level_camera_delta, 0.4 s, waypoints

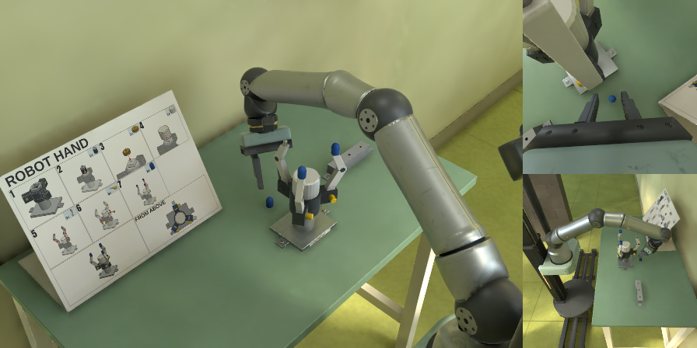R 26 1000 1130, 14 87 -47, -96 1 -27, 40. Base. Camera 1073, 0 65 76, 100 0 0

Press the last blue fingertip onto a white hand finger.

R498518498499499500500 B500500500
